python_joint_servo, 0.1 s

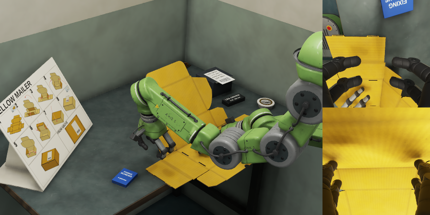R joints -35 -30 55 72 -15 -65 -29, 542 -12 835, 77 0 -64, 0 100 0, 126, tips 20 -74 147, 18 74 147, -18 74 146, -18 -74 147. L joints 11 19 31 62 75 -148 -125, 581 237 878, 2 -23 -97, 100 1 2, 46, tips 18 31 131, 18 -31 131, -18 -31 131, -18 31 130. Torso joints 698. Base. Camera -433 1244 1876, 61 -61 -50, -70 -72 3
right.servo_j([-0.609, -0.532, 0.952, 1.256, -0.256, -1.138, -0.503])
right.gripper.move(0.126)
right.move_thumb(0.020, -0.074, 0.147)
right.move_index(0.018, 0.074, 0.147)
right.move_middle(-0.018, 0.074, 0.146)
right.move_ring(-0.018, -0.074, 0.147)
left.servo_j([0.195, 0.326, 0.546, 1.083, 1.306, -2.584, -2.183])
left.gripper.move(0.046)
left.move_thumb(0.018, 0.031, 0.131)
left.move_index(0.018, -0.031, 0.131)
left.move_middle(-0.018, -0.031, 0.131)
left.move_ring(-0.018, 0.031, 0.130)
torso.move(0.698)
base.move(0.000, 0.000, 0.000)

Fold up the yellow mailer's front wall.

right.servo_j([-0.538, -0.503, 1.034, 1.201, -0.030, -1.307, -0.608])
right.move_thumb(0.018, -0.074, 0.147)
right.move_index(0.018, 0.074, 0.146)
right.move_middle(-0.018, 0.074, 0.147)
right.move_ring(-0.018, -0.074, 0.146)
left.servo_j([0.188, 0.028, 0.757, 1.261, 1.396, -2.703, -2.069])
left.move_index(0.018, -0.031, 0.130)
left.move_ring(-0.018, 0.030, 0.130)
